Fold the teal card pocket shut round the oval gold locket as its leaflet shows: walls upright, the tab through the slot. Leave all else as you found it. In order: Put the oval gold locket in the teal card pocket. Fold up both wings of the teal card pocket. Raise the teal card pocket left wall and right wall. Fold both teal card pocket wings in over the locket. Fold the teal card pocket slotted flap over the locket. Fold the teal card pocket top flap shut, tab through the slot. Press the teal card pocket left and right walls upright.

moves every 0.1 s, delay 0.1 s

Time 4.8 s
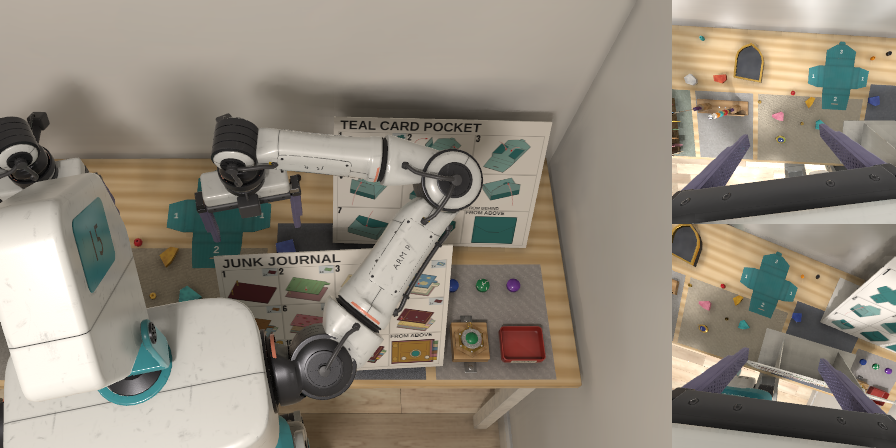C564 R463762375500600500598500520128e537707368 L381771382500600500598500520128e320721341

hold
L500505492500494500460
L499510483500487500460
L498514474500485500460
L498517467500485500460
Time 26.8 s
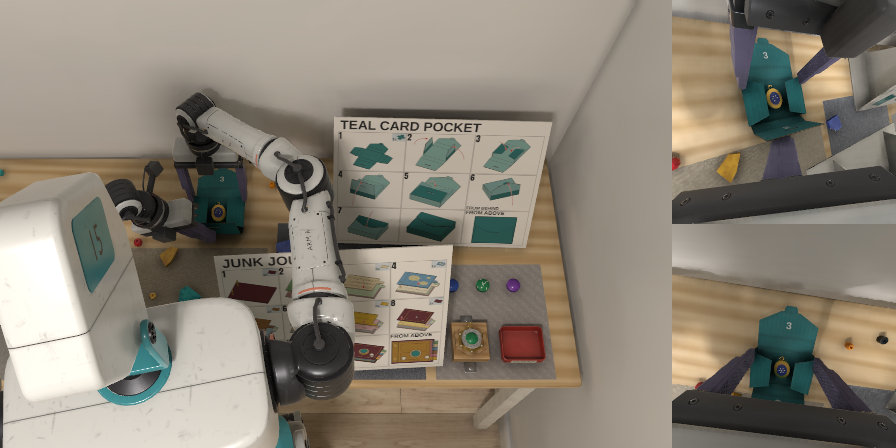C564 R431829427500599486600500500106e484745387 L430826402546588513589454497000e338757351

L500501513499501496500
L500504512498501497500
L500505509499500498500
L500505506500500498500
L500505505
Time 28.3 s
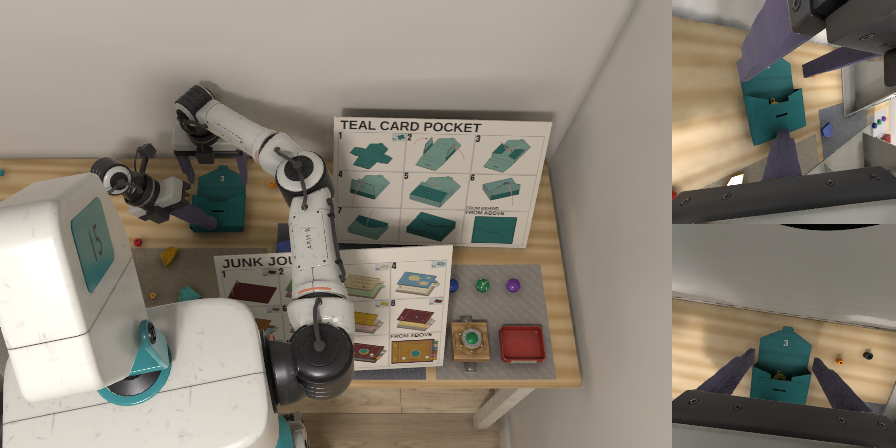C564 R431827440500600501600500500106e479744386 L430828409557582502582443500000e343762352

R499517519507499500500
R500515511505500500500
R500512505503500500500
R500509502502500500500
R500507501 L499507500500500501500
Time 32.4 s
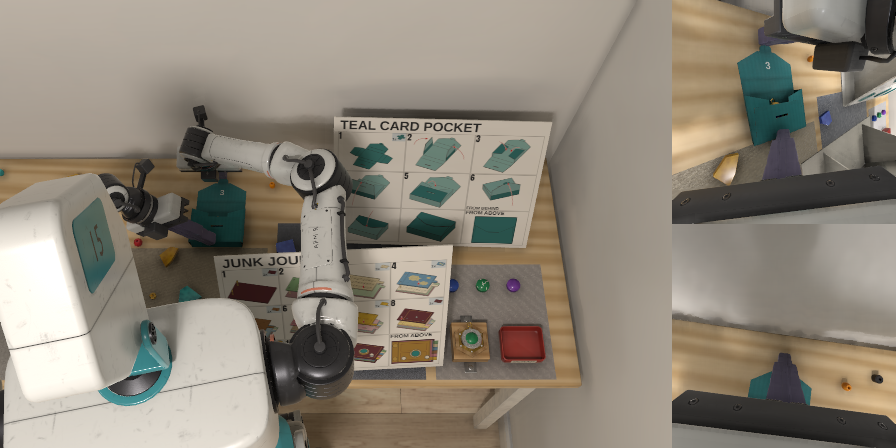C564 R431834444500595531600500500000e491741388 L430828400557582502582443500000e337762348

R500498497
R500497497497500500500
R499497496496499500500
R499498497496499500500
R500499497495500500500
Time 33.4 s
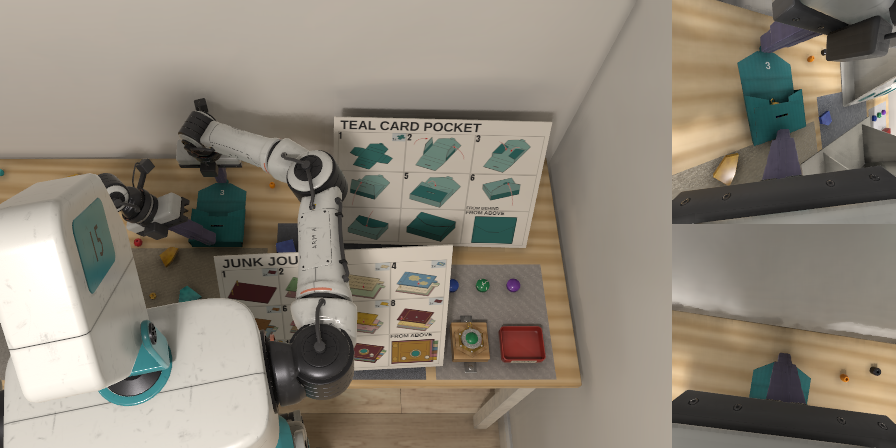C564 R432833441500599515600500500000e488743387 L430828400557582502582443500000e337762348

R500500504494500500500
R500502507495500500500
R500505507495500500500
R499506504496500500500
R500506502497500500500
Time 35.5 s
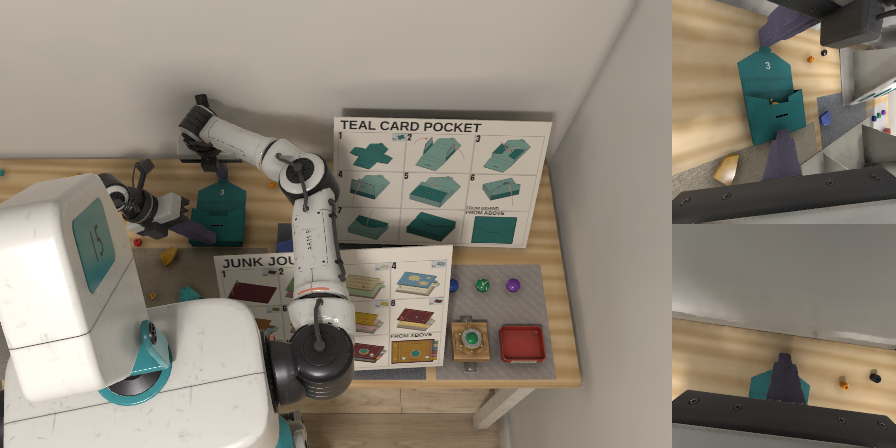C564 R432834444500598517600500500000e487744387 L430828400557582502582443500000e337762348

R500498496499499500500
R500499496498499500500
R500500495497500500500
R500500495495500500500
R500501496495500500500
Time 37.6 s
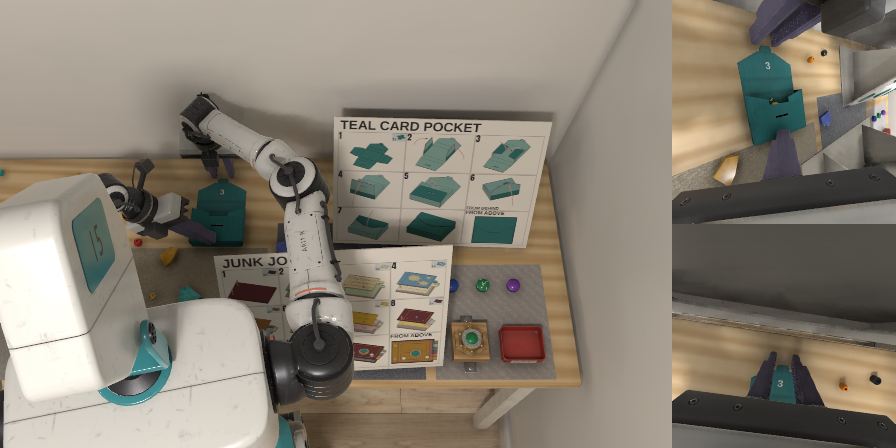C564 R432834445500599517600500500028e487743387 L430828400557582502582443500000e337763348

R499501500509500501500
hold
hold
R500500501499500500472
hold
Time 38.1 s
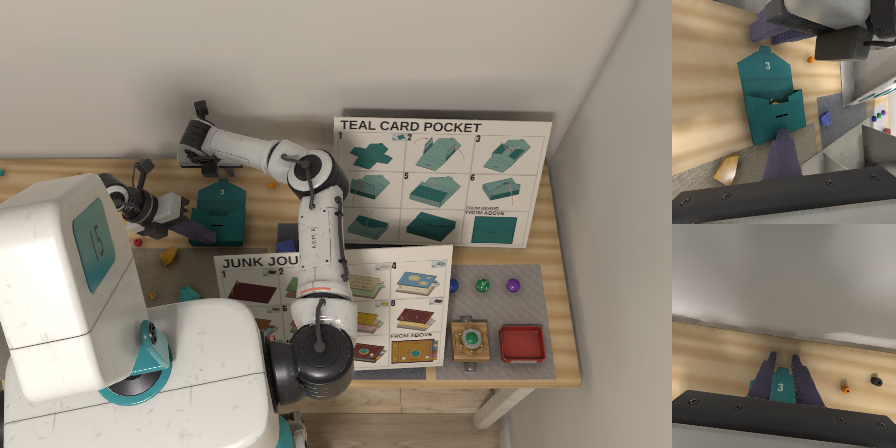C564 R432834445500596528600500500028e490742388 L430828400557582502582443500000e337762348

R500501500
hold
hold
hold
hold
R500502499
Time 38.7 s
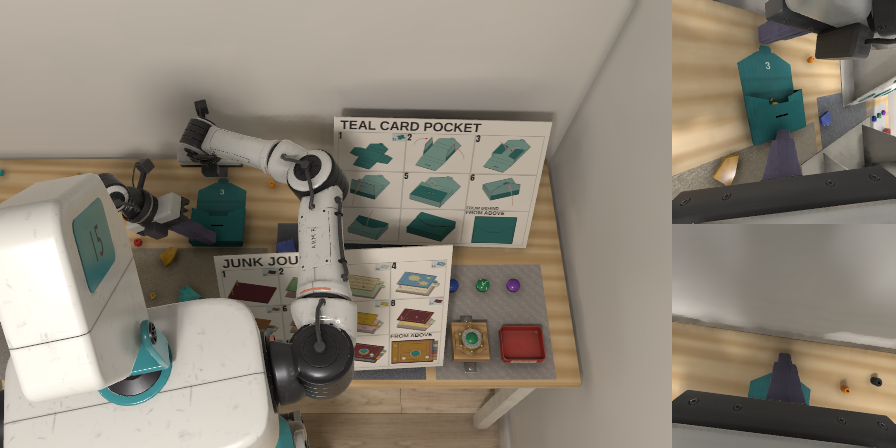C564 R432834445500596527600500500000e490742388 L430828400557582502582443500000e337762348

R500503498
R500503498
R500502497
R500502496
R500502496
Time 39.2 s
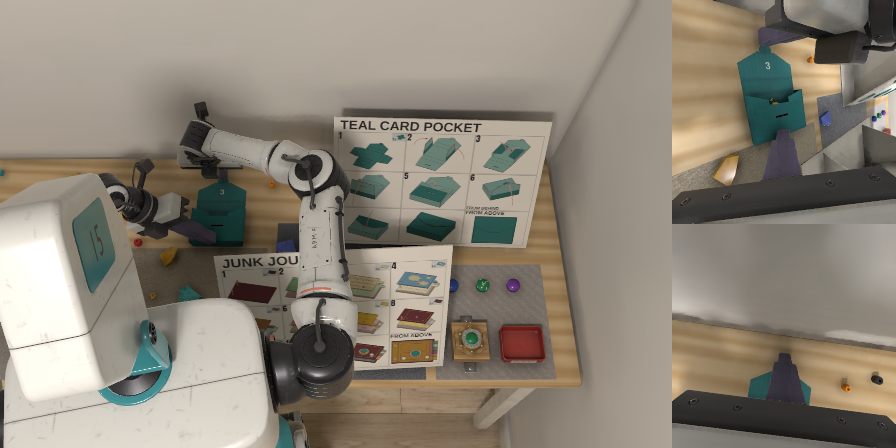C564 R432834445500596528600501500000e490742388 L430828400557582502582443500000e337762348

hold
hold
R500502498496500499500
R500502498493500499500
R500501498494499500500
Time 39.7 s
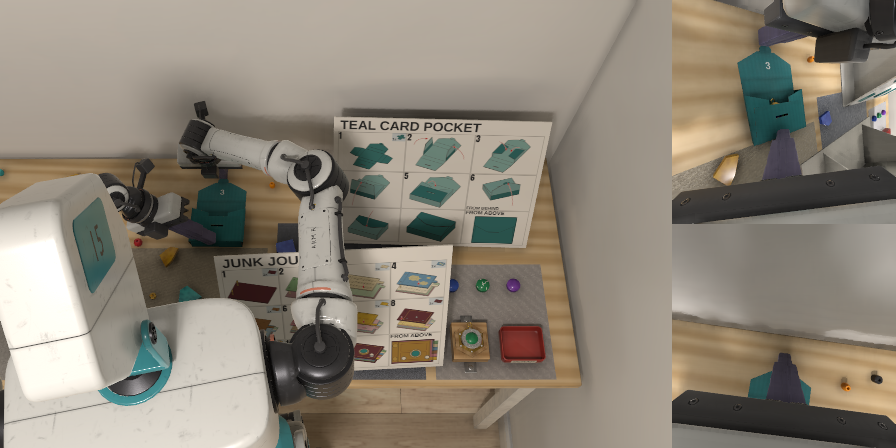C564 R432834444500597524600500500000e489742387 L430828400557582502582443499000e337762348

R500500498
R500498498500500500500
R500498497502500500500
R500499497
hold
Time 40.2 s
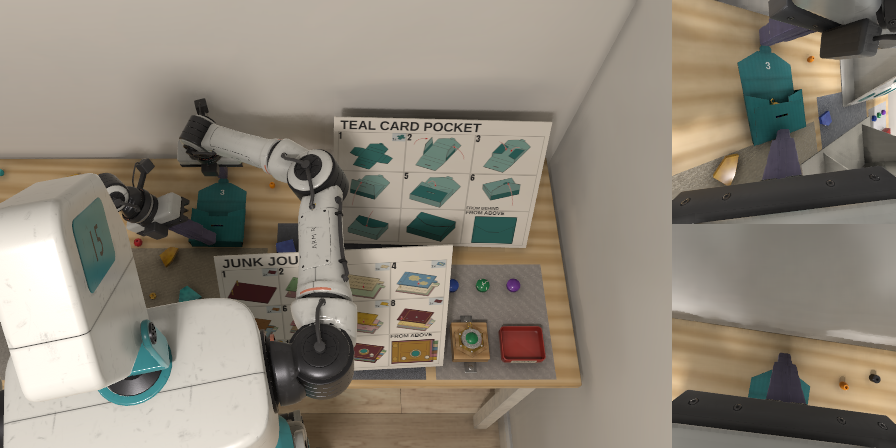C564 R432834443500597524600500501000e490742388 L430828400557582502582443499000e337762348

hold
hold
hold
R500501504499500500500
R500502506498500500500
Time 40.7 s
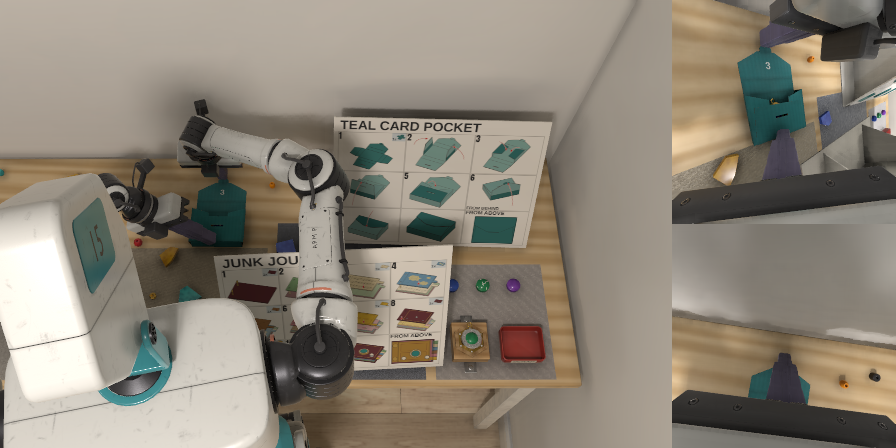C564 R432833444500597524600500501000e490742388 L430828400557582502582443499000e337762348

R500504505
R499505502
R499503498
R500501497
R501501496
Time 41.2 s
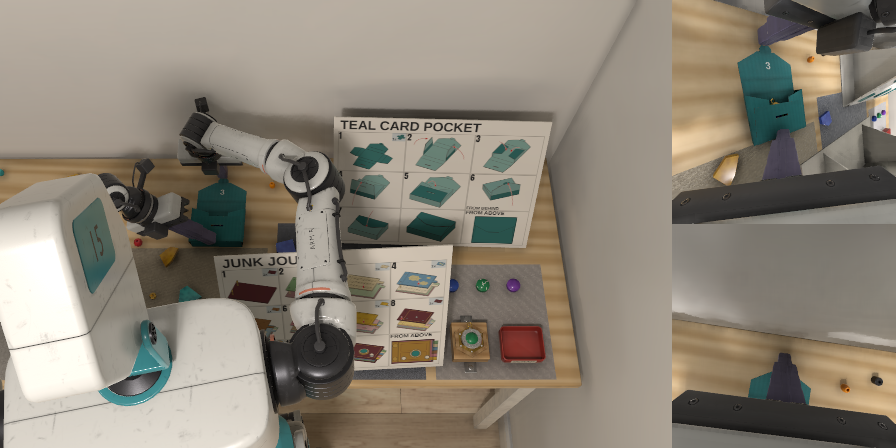C564 R432835444500597523600500501000e489743387 L430828400557582502582443500000e337762348

R501502496
R500502496
R500502496
hold
hold
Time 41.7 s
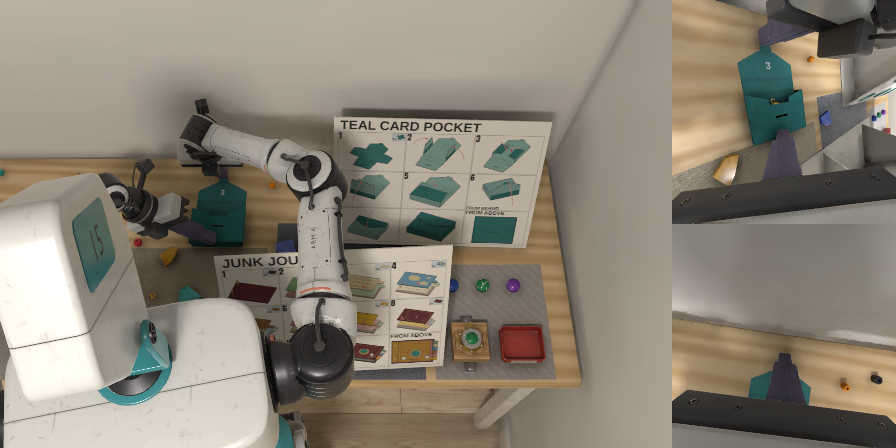C564 R432834444499597524600500500000e489742387 L430828400557582502582443499000e337762348

R500503497496500499500
R500503498493500499500
R500503498491500500500
R500502498491500500500
R500502499491500500500
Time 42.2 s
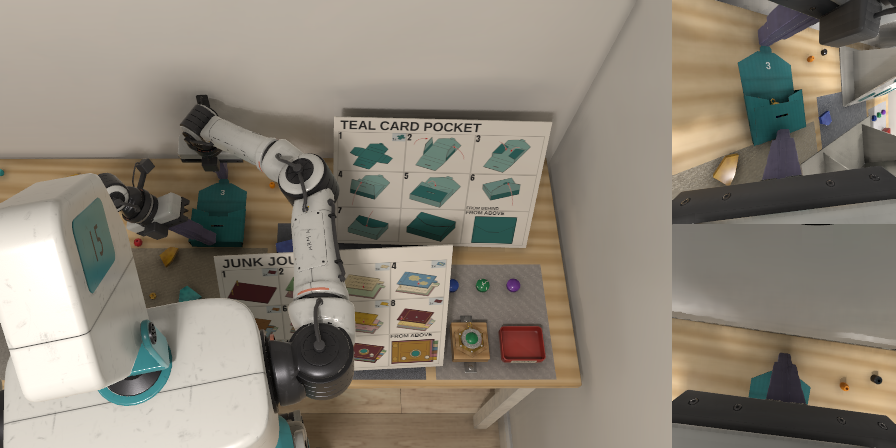C564 R432835444500599513600500500000e484745387 L430828400557582502582443499000e337762348

R499502498492500500500
R499501498495500500500
R499500498
R499499498
R499498498501500500500
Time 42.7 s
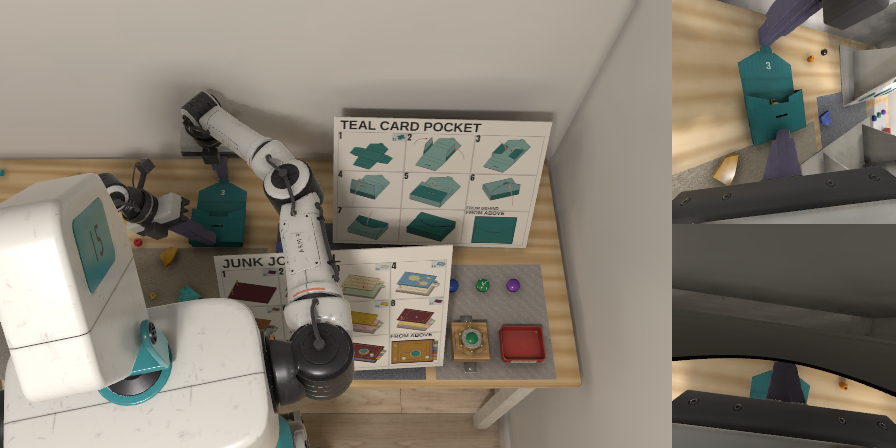C564 R432834444500600506600500500000e480747386 L430828400557582502582443500000e337762348

R500499498
R501500500501500500500
hold
hold
hold
hold
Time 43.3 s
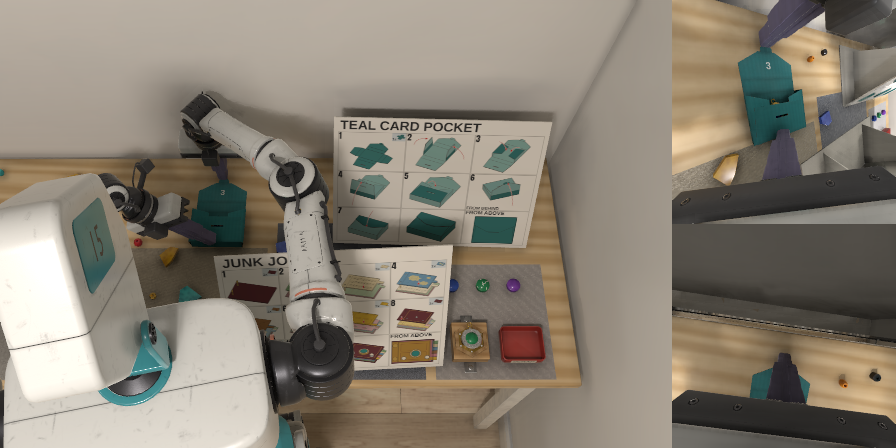C564 R432834443500600507600500500000e482746386 L430828400557582502582443500000e337763348

R499500501
hold
hold
hold
R500501503502500500500
R500501506503500500500
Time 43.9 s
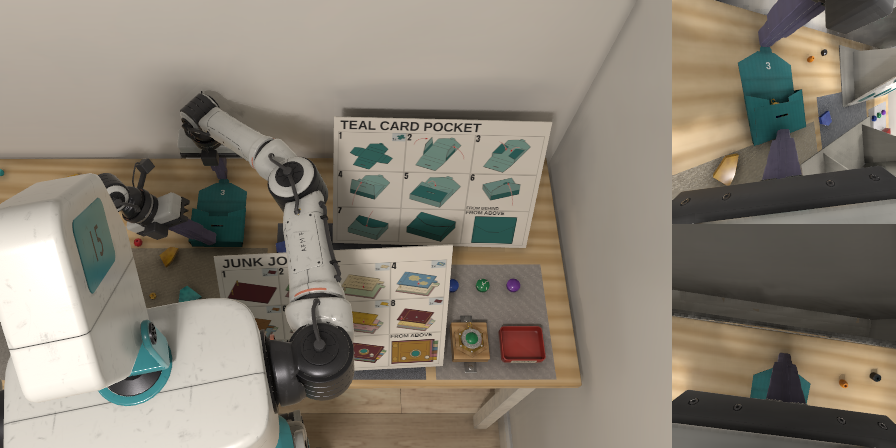C564 R431834444500600509600500500000e482746386 L430828400557582502582443500000e337763348

R500503505
R499505502501500500500
R500504498
R501502497
hold
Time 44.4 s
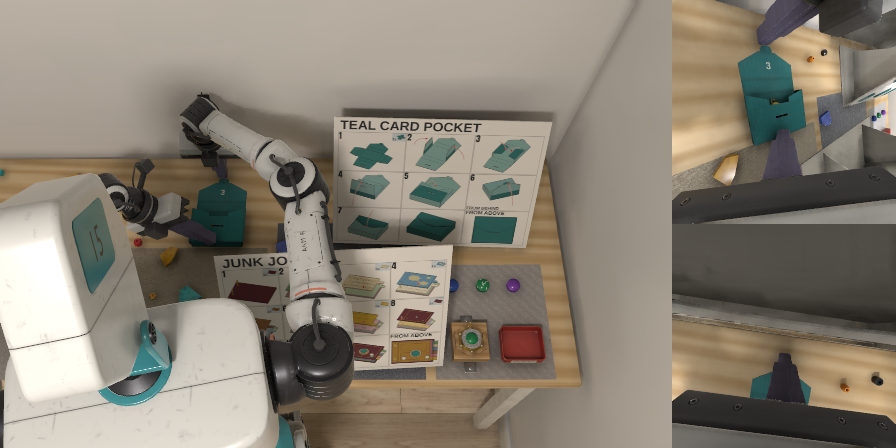C564 R431835444500599511600500500000e483746386 L430828400557582502582443500000e337762348

R500501499
R500499499
R500496499
hold
hold
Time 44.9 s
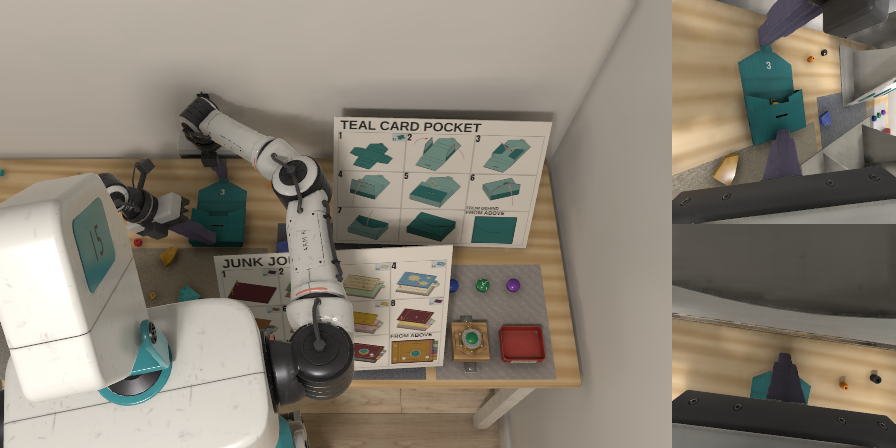C564 R432834444500599511600500500000e483745387 L430828400557582502582443500000e337763348

hold
R500501501498500500500
R501502503
R500504503499500500500
R500505501
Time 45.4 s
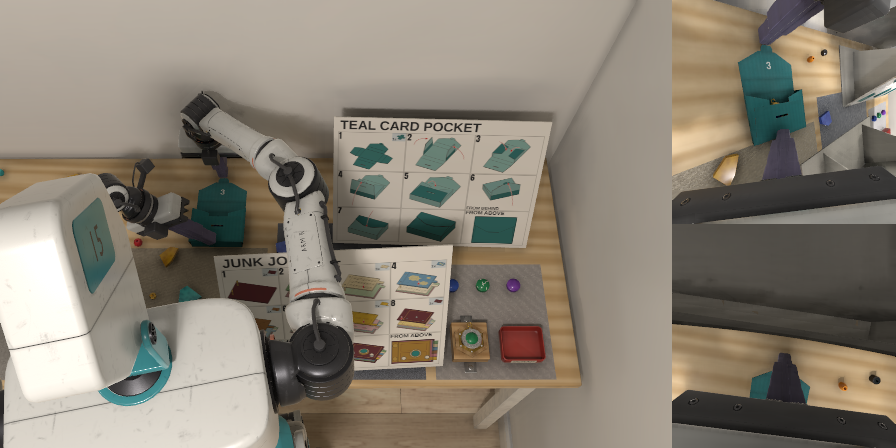C564 R432834445500600509600500500000e481746386 L430828400557582502582443499000e337762348

R500503498
R500501497
R500501498
hold
R500499498
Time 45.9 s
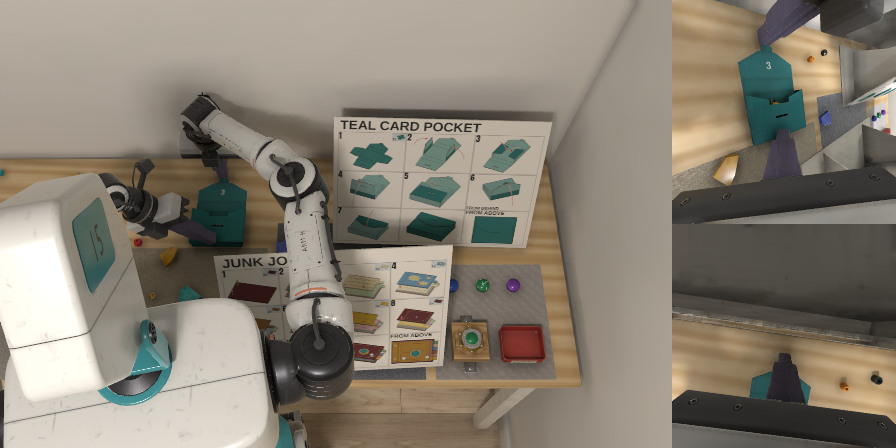C564 R432835444500600510600500500000e482746386 L430828400557582502582443499000e337762348

R500498498
hold
hold
hold
R500499498
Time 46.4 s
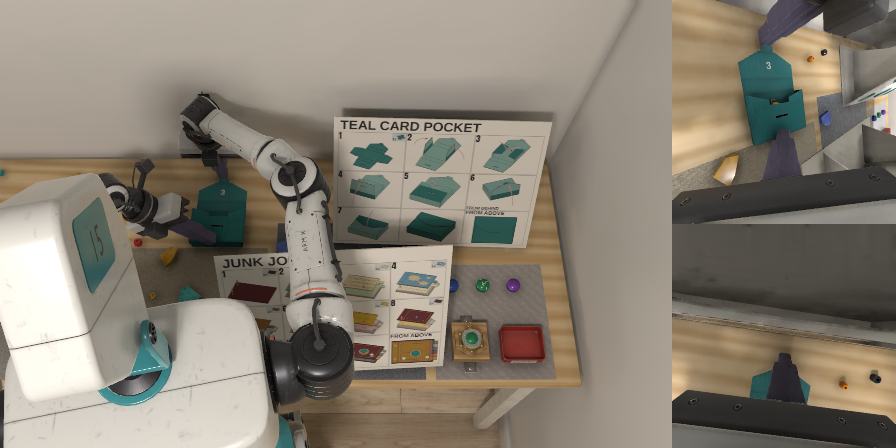C564 R432834444500600510600500500000e482745387 L430828400557582502582443499000e337762348

R500498497
R500498497
R500499498
R500499498
R500499498
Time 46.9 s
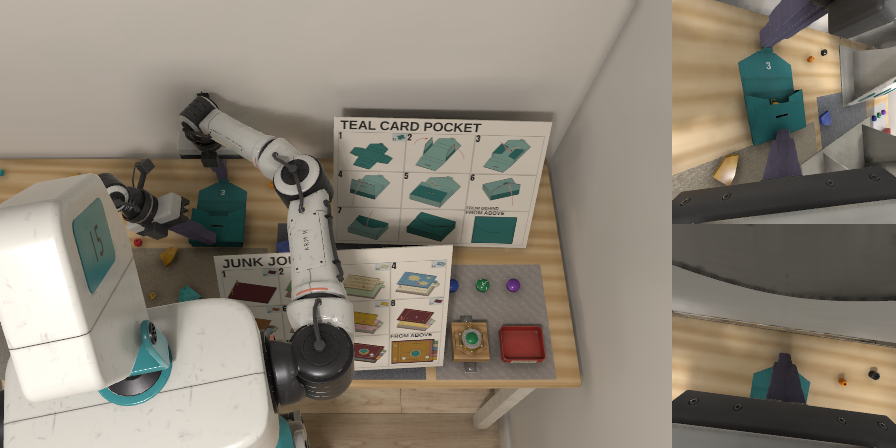C564 R432833443500600509600500500000e484744387 L430828400557582502582443499000e337763348

R500499497
R500500497
R500501497
R500502497
R500502497
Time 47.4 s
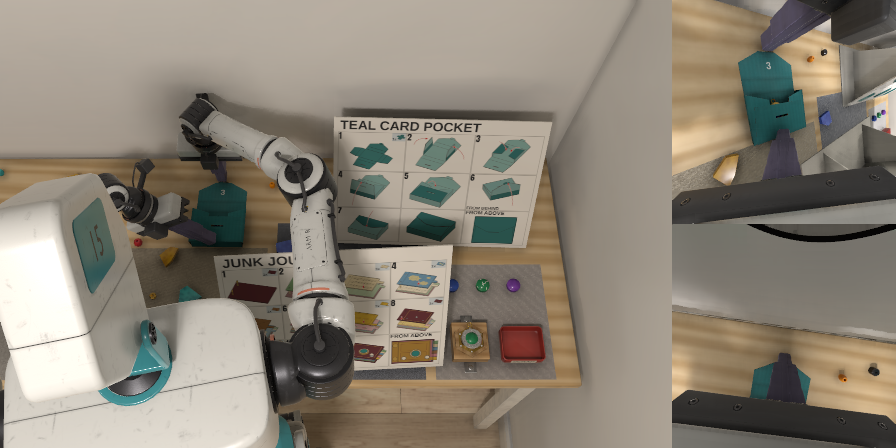C564 R432833441500600509600500500000e486744387 L430828400557582502582443499000e337762348

R500502497e500497501
hold
R500501500499500500528
R500500503
R500500506498500500500
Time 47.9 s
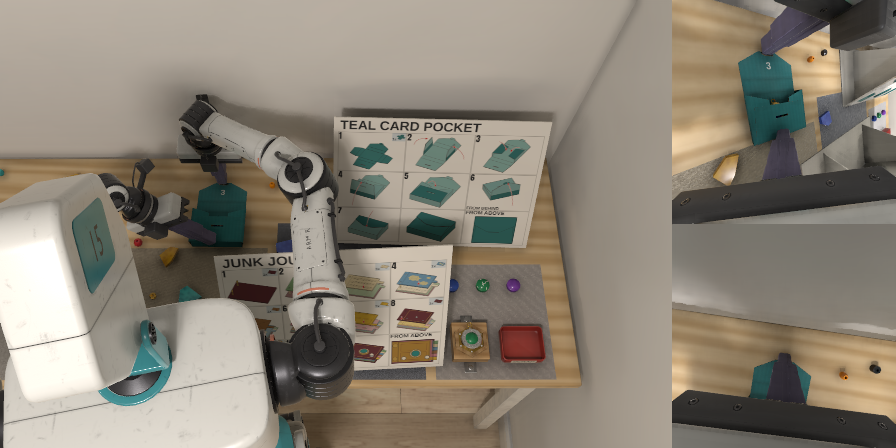C564 R432833441500600509600500500000e485743387 L430828400557582502582443500000e337762348

R500502507496500500500
R499505506495500500500
R499507503
R500506501
R501504501500500500500
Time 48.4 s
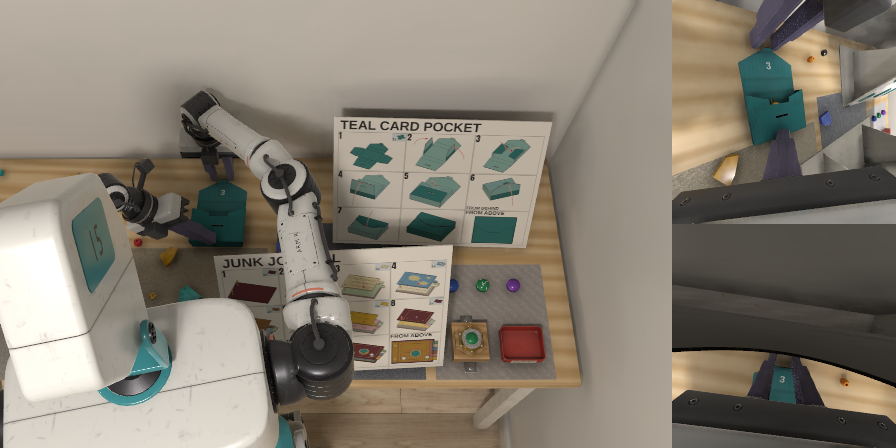C564 R432835443500600503600500500028e478747386 L430828400557582502582443500000e337762348

hold
hold
R501502498
R502502495500501500500
R502502495
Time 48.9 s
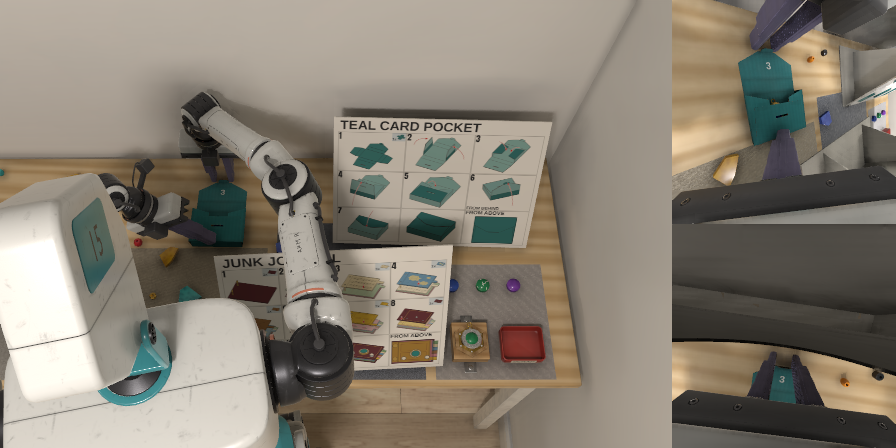C564 R432835442500600503600500499028e480746386 L430828400557582502582443500000e337762348

R501501497499501500500
R500498497
R500494497
R500490496498500500500
R499488494
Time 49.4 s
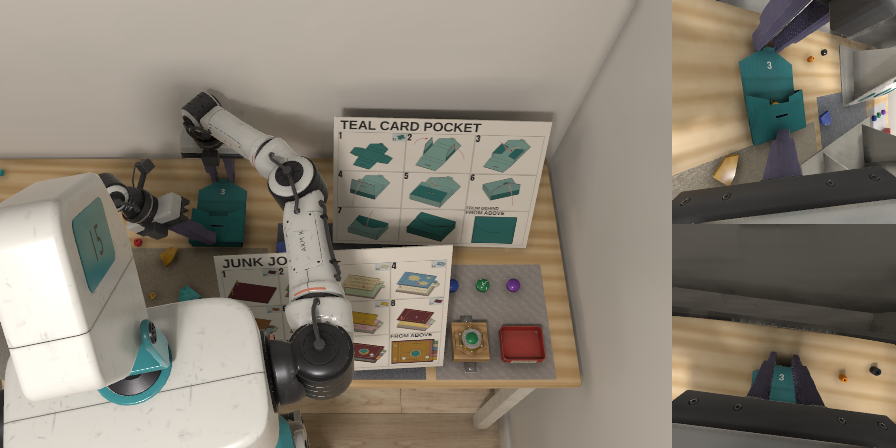C564 R432833441500600502600500498028e482745387 L430828400557582502582443499000e337762348

R499486494
R500486492499499500500
R500489491498500500500
R499493489
R500499488499500500500
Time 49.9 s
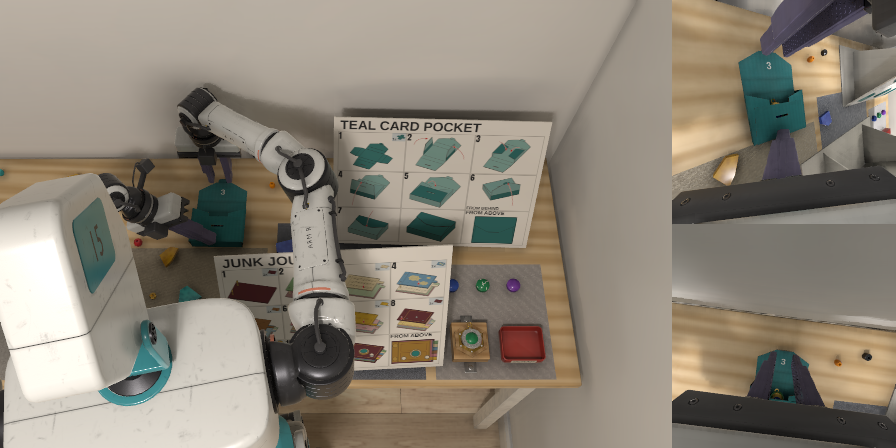C564 R432826436500600500600500498028e487740388 L430828400557582502582443499000e337762348

R500506488
R500513489499500500500
R500517490498500500500
R500516493
R500514496499500501500
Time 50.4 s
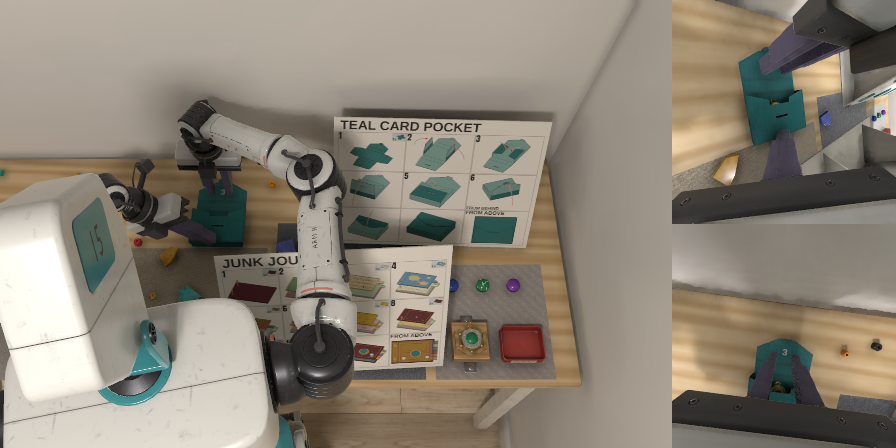C564 R432832430500600499600500498028e489742387 L430828400557582502582443500000e337762348

R500506497498500501500
R500498497498500501500
R499492496
R500491495498500501500
R500491493498500502500
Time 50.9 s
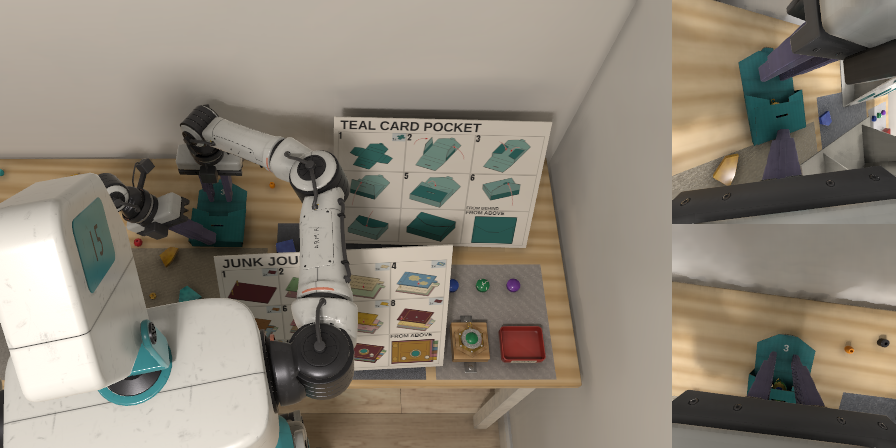C564 R432831428498600496600502498028e491742388 L430828400557582502582443499000e337762348

R500492490497500502500
R500493489497500501500
R500493489497500501500
R500493488497500502500
R500493488497500502500
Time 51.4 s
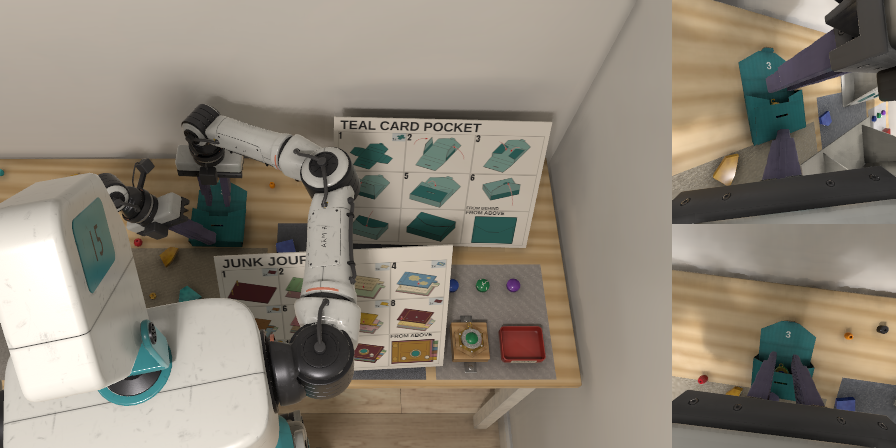C564 R432827421495599491600505498028e496740388 L430828400557582502582443500000e337762348

R499495488497500501500
R499496489497500501500
R500499494
hold
R500503501
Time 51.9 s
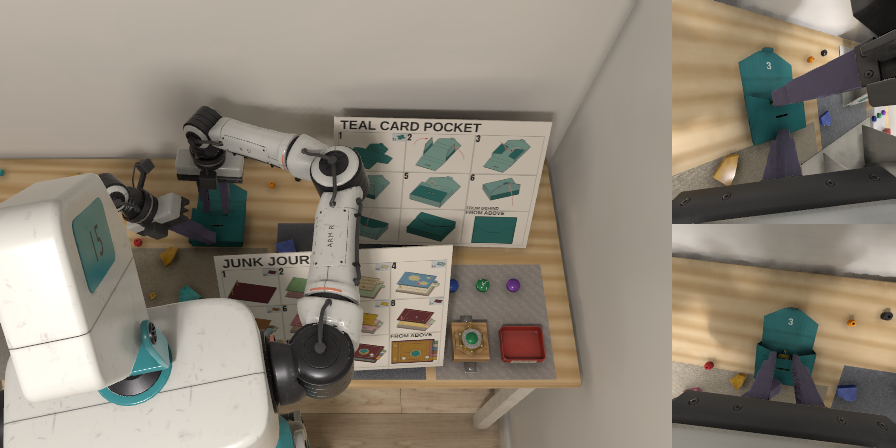C564 R432825417493599488600507498028e499739388 L430828400557582502582443500000e337762348

R500504502
R500504501
R500502501
hold
hold
hold
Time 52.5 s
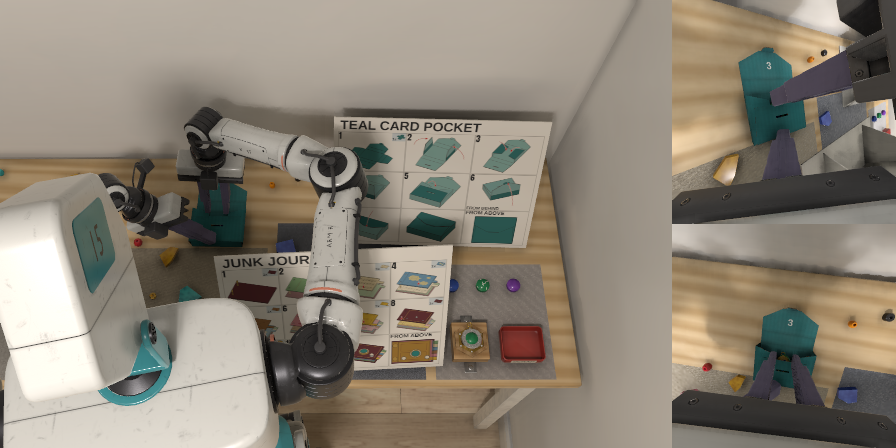C564 R432826417493599488600507498028e498740388 L430828400557582502582443500000e337762348

R501501512502500496500
R501502525505500493500
R500504536507500495500
R501506543508500498500
R502510542508500499500
